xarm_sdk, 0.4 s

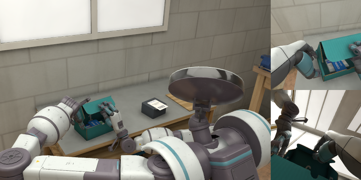R 795 64 986, 92 26 29, -30 -2 95, 0, tips 21 48 153, 29 67 154, 5 69 155. L 812 195 913, 5 -42 -91, -99 -15 2, 52, tips 21 -22 153, 30 -94 155, 6 -94 154. Base. Camera -423 693 1784, 73 -51 -45, -55 -83 5
right.set_servo_cartesian([795.4, 64.1, 985.8, 72.9, 3.5, 105.0])
right.set_gripper_position(0)
right.move_thumb(21.0, 48.0, 152.7)
right.move_index(29.5, 67.3, 153.9)
right.move_middle(5.0, 68.6, 155.0)
left.set_servo_cartesian([812.2, 195.3, 912.8, 179.0, -24.7, -81.0])
left.set_gripper_position(368)
left.move_thumb(20.9, -22.1, 153.0)
left.move_index(30.2, -93.9, 154.5)
left.move_middle(5.9, -94.1, 154.3)
base.move(0.0, 0.0, 0.0)

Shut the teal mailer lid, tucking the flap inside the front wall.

right.set_servo_cartesian([783.1, 65.1, 987.3, 77.2, 2.7, 107.1])
right.set_gripper_position(24)
right.move_thumb(20.9, 45.4, 152.8)
right.move_index(29.4, 70.0, 154.1)
right.move_middle(5.0, 72.0, 155.2)
left.set_servo_cartesian([812.3, 195.2, 908.2, 178.2, -24.5, -80.9])
left.set_gripper_position(367)
left.move_thumb(21.1, -21.9, 153.0)
left.move_index(29.8, -93.2, 154.6)
left.move_middle(5.9, -94.2, 154.2)
